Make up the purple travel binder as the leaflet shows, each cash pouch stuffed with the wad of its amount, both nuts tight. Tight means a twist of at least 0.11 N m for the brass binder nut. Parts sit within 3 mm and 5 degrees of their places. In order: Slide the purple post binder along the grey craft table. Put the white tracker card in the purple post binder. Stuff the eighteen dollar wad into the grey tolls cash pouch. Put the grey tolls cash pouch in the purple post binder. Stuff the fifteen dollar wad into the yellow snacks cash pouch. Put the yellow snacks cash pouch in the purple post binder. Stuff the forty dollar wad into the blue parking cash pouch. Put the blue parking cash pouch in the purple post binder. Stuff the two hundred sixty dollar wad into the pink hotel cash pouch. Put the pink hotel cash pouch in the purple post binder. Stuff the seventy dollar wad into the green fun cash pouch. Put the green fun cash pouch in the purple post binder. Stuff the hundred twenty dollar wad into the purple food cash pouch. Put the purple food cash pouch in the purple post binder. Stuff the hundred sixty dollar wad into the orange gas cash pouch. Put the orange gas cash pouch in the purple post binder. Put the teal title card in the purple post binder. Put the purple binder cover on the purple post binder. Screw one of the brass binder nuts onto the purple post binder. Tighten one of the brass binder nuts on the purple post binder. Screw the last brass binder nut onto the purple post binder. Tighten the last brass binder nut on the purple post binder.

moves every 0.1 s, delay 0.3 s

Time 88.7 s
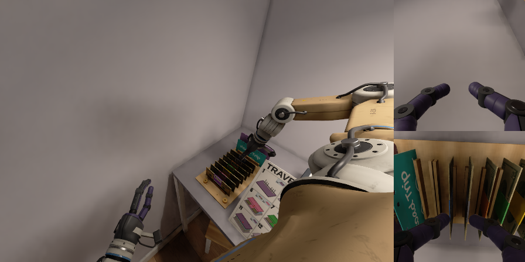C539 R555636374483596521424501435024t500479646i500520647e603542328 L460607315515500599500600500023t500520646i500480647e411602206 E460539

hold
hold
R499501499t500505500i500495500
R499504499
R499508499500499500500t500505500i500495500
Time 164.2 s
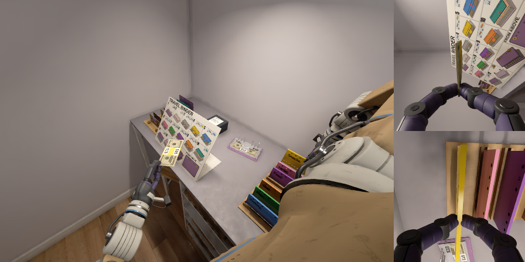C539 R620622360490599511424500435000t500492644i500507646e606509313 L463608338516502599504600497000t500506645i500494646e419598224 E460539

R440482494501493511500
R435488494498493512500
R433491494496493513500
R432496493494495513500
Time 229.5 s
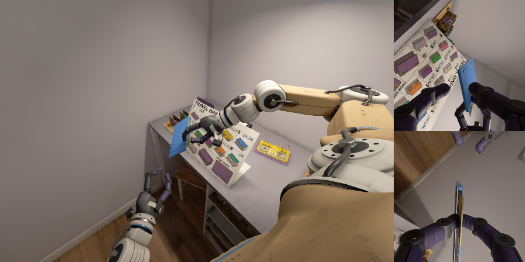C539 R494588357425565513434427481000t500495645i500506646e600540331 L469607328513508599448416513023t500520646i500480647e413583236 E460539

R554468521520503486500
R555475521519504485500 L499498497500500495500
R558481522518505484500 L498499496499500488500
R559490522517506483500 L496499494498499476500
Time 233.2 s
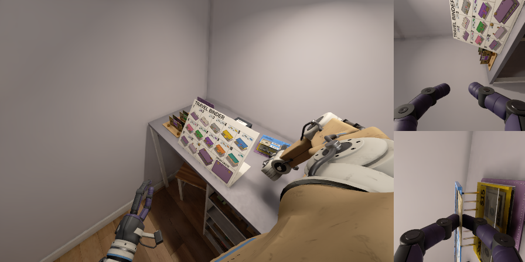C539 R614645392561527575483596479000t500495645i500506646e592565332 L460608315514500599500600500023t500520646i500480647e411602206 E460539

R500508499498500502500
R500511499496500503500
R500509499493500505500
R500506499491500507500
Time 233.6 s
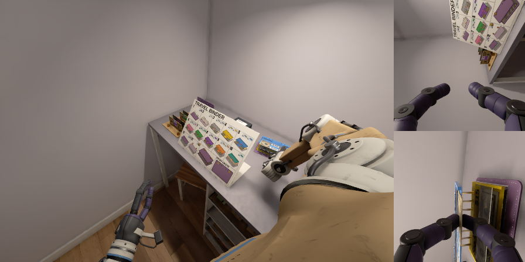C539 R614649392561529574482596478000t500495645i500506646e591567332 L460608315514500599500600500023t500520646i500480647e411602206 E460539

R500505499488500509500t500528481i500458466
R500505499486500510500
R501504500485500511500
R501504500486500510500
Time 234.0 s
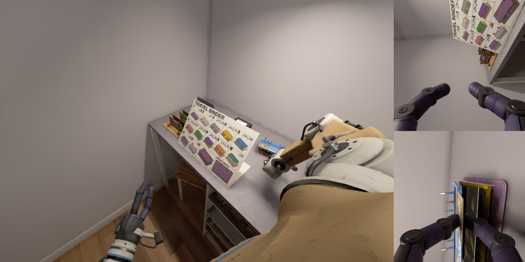C539 R614653392557543570474590466000t500495645i500506646e593564331 L460608315514500599500600500023t500520646i500480647e411602206 E460539

R501503499490500507500
R500501499494500505500t500526483i500457464
hold
R500498499499500501500
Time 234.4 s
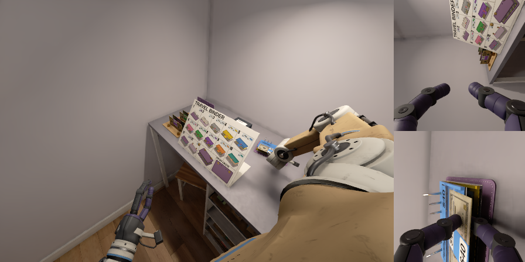C539 R615656392551562560463579451000t500496643i500507647e596558331 L460608315514500599500600500023t500520646i500480647e412602207 E460539

hold
hold
R500498499t500519489i500464475
R501497500t500507497i500486494
R501496501t500499500i500501500
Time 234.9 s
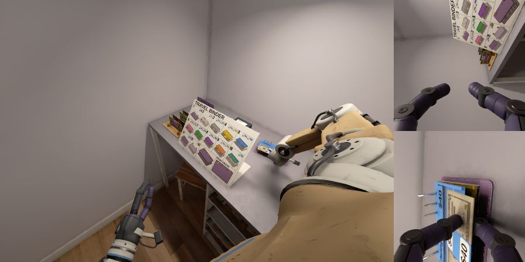C539 R615656392549564559461577449000t500496643i500508647e597557331 L460608315514500599500600500023t500520646i500480647e411602207 E460539

R502495501t500497500i500503500
R502495501t500495500i500504499
R501495500t500487501i500509498
R497496495t500487502
R493496490t500492502i500505500
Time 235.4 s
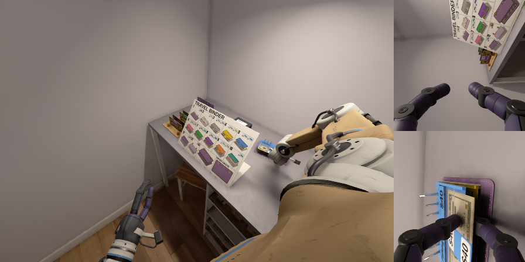C539 R615655393549564559461577449002t500493644i500512648e597557331 L460608315514500599500600500023t500520646i500480647e411602206 E460539

R490496486499500500500
R487497485498499501500i500499500
R485497493495498504500
R484496502492498508500i500499500
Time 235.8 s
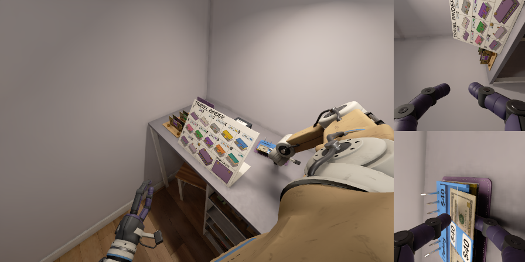C539 R613654390549565558461576448021t500481646i500519647e598555330 L460608315514500599500600500023t500520646i500480647e411602206 E460539

R484495508490497510500
R484496508490497509500
R488496506492498507500
R492496503495499505500
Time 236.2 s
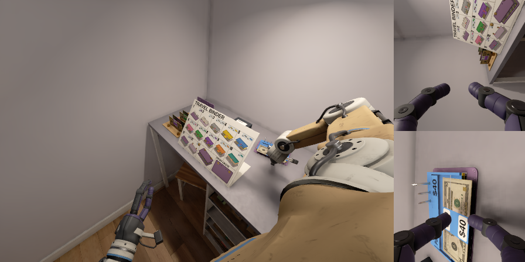C539 R606654390541575553456567440020t500481646i500518647e599552330 L460608315514500599500600500023t500520646i500480647e411602206 E460539

R496497501
hold
hold
hold
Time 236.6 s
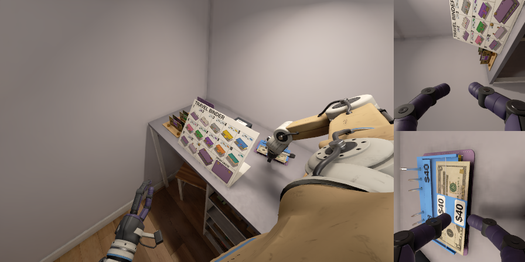C539 R602653392534581547453558434020t500481646i500518647e599551331 L460608315514500599500600500023t500520646i500480647e411602206 E460539

R500500498499499500500t500505500i500495500
R499502497499499501500
R498505497498500502500t500505500i500495500
R498506497498500502500t500505500i500495500
R498505497498499501500t500505500i500495500
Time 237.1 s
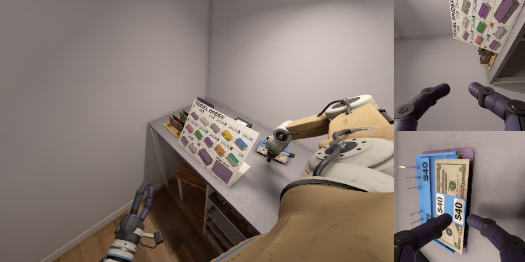C539 R602654392533582547453557433013t500485646i500515647e599551331 L460608315514500599500600500023t500520646i500480647e411602206 E460539

R499503497498499501500t500505500i500495500
R501500500t500505500i500494500
R503499504t500505500i500494500
R505498506t500507497i500488495
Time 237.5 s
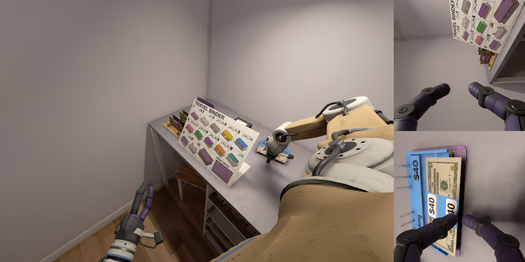C539 R601657391531584544452554431002t500491646i500510647e598552331 L460608315514500599500600500023t500520646i500480647e411602206 E460539

R506498507t500519490i500472483
R506498507t500529480i500459468
R505498505t500531478i500456464
Rt500530479
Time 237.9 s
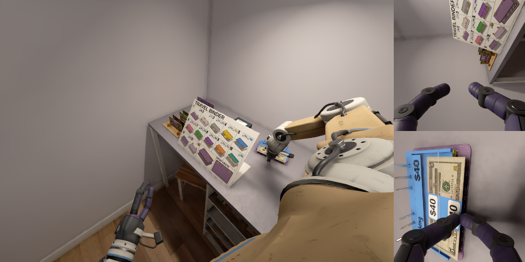C539 R603657394531585544452553430000t500495646i500506647e597553332 L460608315514500599500600500023t500520646i500480647e411602206 E460539

hold
R500498499
hold
hold
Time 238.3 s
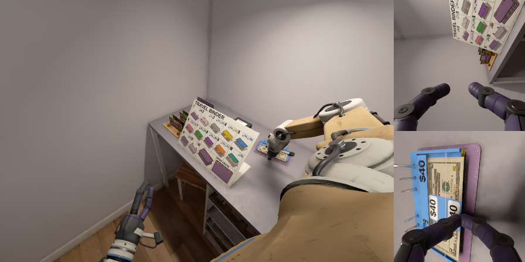C539 R604657396531584544452554430000t500496645i500506646e597554332 L460608315514500599500600500023t500520646i500480647e411602206 E460539

R499497499
R500496500
R502496502
R503497503
R503498503
R503498502
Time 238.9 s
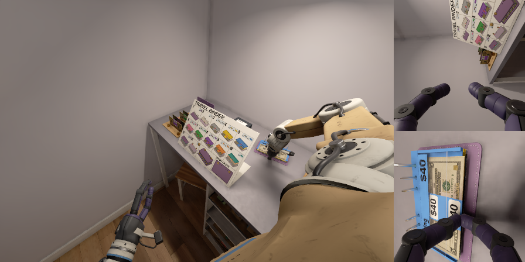C539 R605657396531584544452554430000t500496645i500506646e596554332 L460608315514500599500600500023t500520646i500480647e411602206 E460539

R502498501
hold
hold
hold
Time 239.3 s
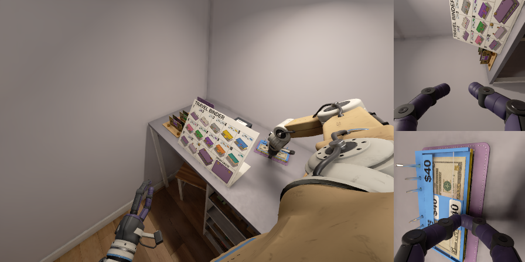C539 R606657398531584544452554430000t500496645i500506646e596554332 L460608315514500599500600500023t500520646i500480647e411602206 E460539

R498494496t500526483i500460470
R496488494t500510493i500479486
R493479495501499503500t500491500i500504498
R490472497501498507500t500484501i500514500
R485461499500497512500
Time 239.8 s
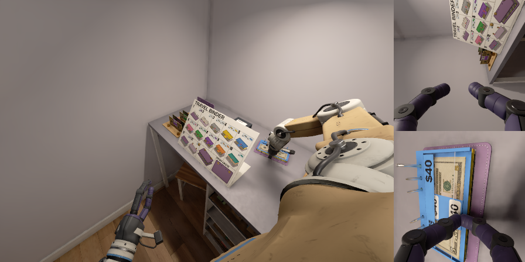C539 R606656398531584544452554430000t500496645i500506646e597553332 L460608315514500599500600500023t500520646i500480647e411602206 E460539

R481454500500495514500
R481453500501495514500i500505501
R484458499501495513500
R488470498501496510500e511489487
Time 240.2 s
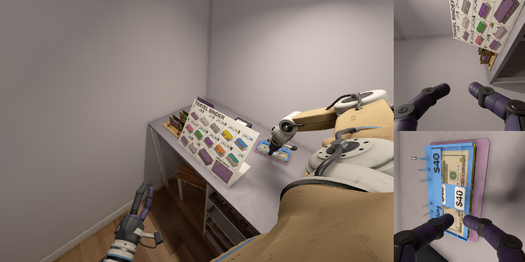C539 R600643397519587545448548429019t500481646i500517646e604542327 L460608315514500599500600500023t500520646i500480647e411602206 E460539

R492481499501497506500e506494491
R496491499500499503500e502500498
R499496498
hold
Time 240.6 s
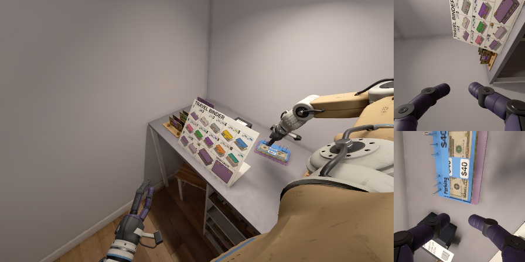C539 R594629398503588548446542427023t500480646i500520647e609535321 L460608315514500599500600500023t500520646i500480647e411602207 E460539

hold
hold
B502499500
B508497500
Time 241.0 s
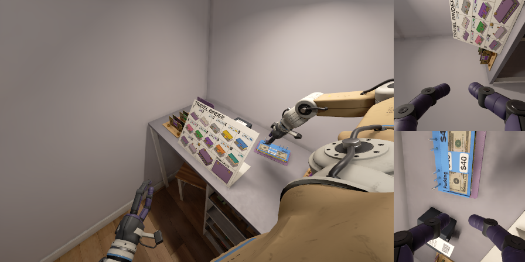C539 R593628397501588547446540426023t500480646i500520647e609535320 L460608315514500599500600500023t500520646i500480647e411602206 E460539

B515495500
B522493500
B528491499
B533489499
B538488500
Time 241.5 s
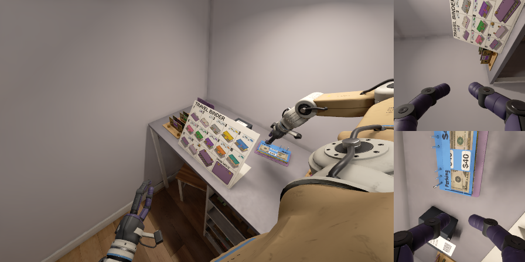C539 R593628398501588547446540426023t500480646i500520647e608535323 L460608316514500599500600500023t500520646i500480647e410602209 E460539

B543486500
B545485499
L499499500 B547484499
B549484499
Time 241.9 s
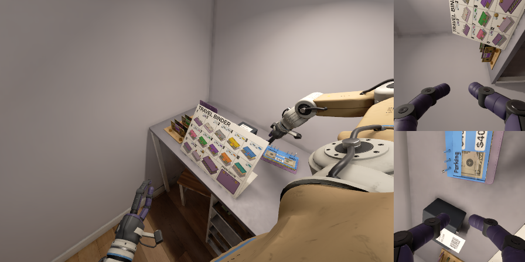C539 R593628398501588547446540426023t500480646i500520647e607535324 L460608315514500599500600500023t500520646i500480647e410602210 E460539

B551483499
B550483500
B550484500
B547485499
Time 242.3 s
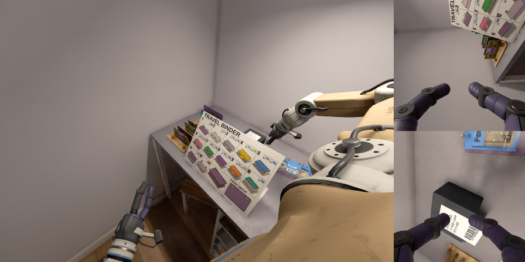C539 R593628397501588547446540426023t500480646i500520647e608535323 L460608315514500599500600500023t500520646i500480647e410602209 E460539

B544485499
B541486500
B536488500
B531490499
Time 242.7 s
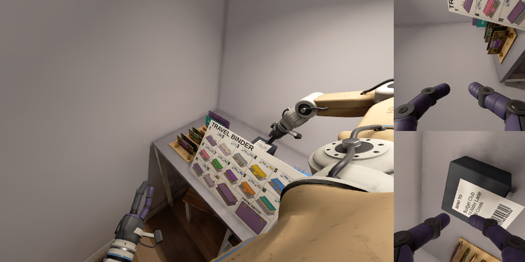C539 R593628397501588547446540426023t500480646i500520647e608535322 L460608315514500599500600500023t500520646i500480647e411602208 E460539

B526491499
B519494500
B512496500
B506498500
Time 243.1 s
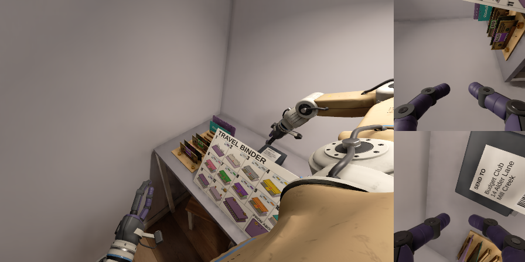C539 R593628397501588547446540426023t500480646i500520647e609535321 L460608315514500599500600500023t500520646i500480647e411602207 E460539

hold
hold
hold
hold
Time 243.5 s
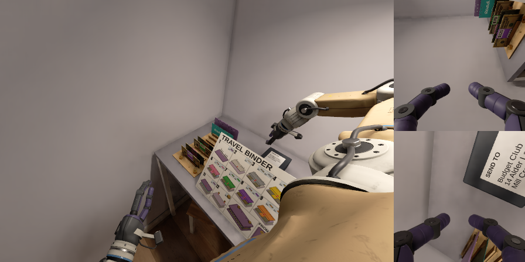C539 R593628397501588547446540426023t500480646i500520647e609534319 L460608314514500599500600500023t500520646i500480647e412602206 E460539

hold
hold
hold
R494499498500501502500
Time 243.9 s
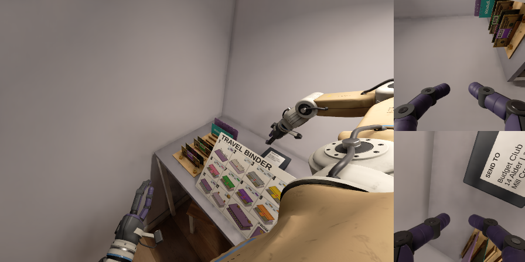C539 R593628397501588547446540426023t500480646i500520647e609535321 L460608315514500599500600500023t500520646i500480647e411602207 E460539

R487500498501501504500
R474502499501502508500
R463503500500503510500
R451504504500503512500
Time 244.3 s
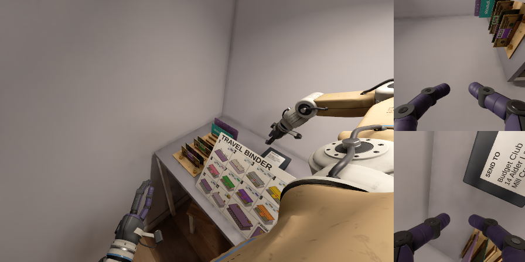C539 R591628397500588547444539427023t500480646i500520647e609535321 L460608315514500599500600500023t500520646i500480647e411602207 E460539

R443504507499503513500
R440503508498503512500
R439503510496502510500
R439503510495502508500
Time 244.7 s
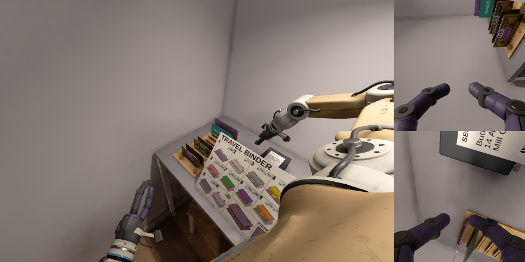C539 R574630399489587548436530429023t500480646i500520647e605540326 L460608315514500599500600500023t500520646i500480647e411602207 E460539

R438502511495502506500
R436502510494502504500
R437501508493501502500
R436502505492501501500e442511526
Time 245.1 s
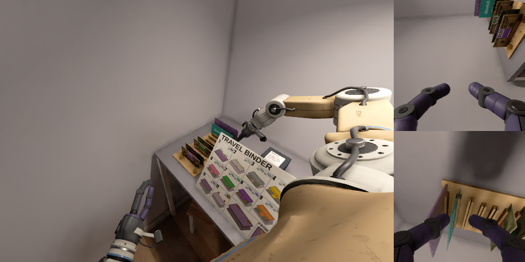C539 R548632403478588543430517430023t500480646i500520647e593548336 L460608315514500599500600500023t500520646i500480647e411602206 E460539

R437502500491502500500e437506522
R437502491491503498500e434505517
R442504482491503497500e437506510
R454504475492503497500
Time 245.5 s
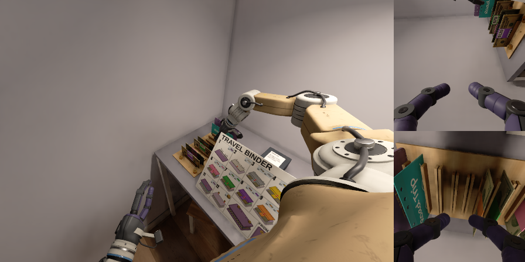C539 R522634407476591533429507430023t500480646i500520647e570553346 L460608315514500599500600500023t500520646i500480647e412602206 E460539

R465503471494503497500
R479502475497502498500
R490502483498502499500
R496500491
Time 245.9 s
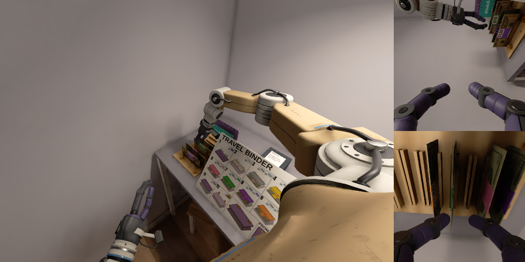C539 R500636399480596522426500433023t500480646i500520647e552555348 L461608315514500599500600500023t500520646i500480647e412602206 E460539

hold
hold
hold
hold
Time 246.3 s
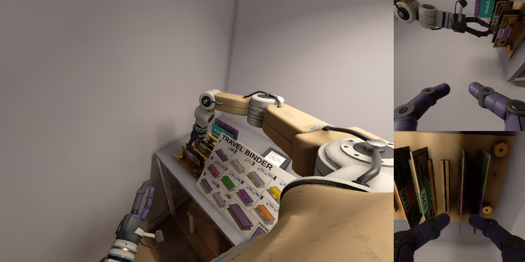C539 R496637394482596520424500435023t500480646i500520647e550556348 L461608315514500599500600500023t500520646i500480647e412602206 E460539

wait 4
R500501498t500504500i500495500
R499504498
R499508499499499501500t500504500i500495500
R499511499t500504500i500495500
R500513498t500504500i500495500
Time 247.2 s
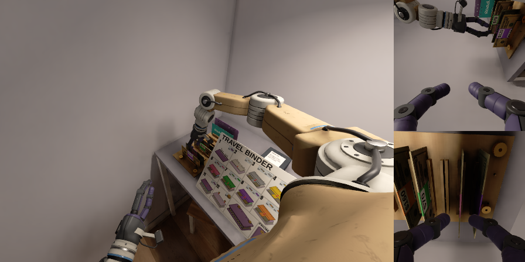C539 R496638394482596520424500435019t500482646i500518647e549557348 L461608315514500599500600500023t500520646i500480647e412602206 E460539

R500513498t500504500i500495500
R500509498t500504500i500495500
R500505498t500504500i500495500
R500502498t500504500i500495500
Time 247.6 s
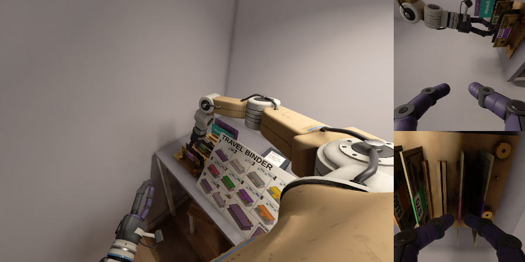C539 R495644394481596519425498434008t500487646i500512647e547560347 L461608315514500599500600500023t500520646i500480647e412602206 E460539

Rt500504501i500495500
Rt500505498i500491496
Rt500516490i500474484
R500497498t500527482i500461470
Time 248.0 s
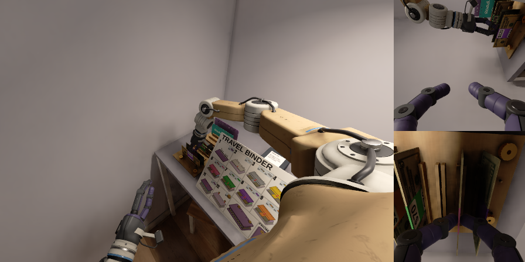C539 R495646394481596519425498434000t500491646i500507647e547561347 L461608315514500599500600500023t500520646i500480647e412602206 E460539

R500492498t500530479i500458465
R500484498t500529480i500459466
R501472498500501500500
R500461497
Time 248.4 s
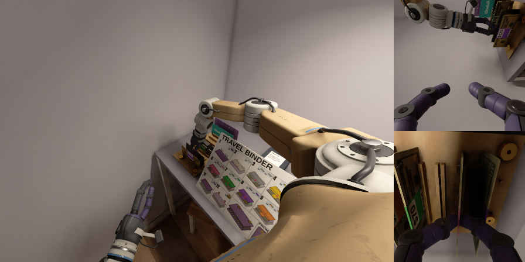C539 R495646394481596519425498434000t500493645i500505646e547560347 L461608315514500599500600500023t500520646i500480647e412602206 E460539

R499454497501501502500t500528481
R497451494501501505500
R498447488502501511500
R500443480503501517500
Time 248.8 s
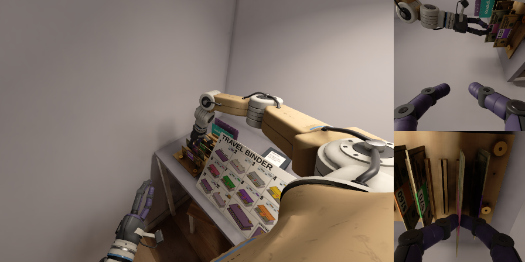C539 R495634394481596520424498435000t500493644i500505646e551554348 L461608315514500599500600500023t500520646i500480647e412602206 E460539

R509442473501501520500
R519446467498501520500
R527451463495501519500
R532457459493501518500
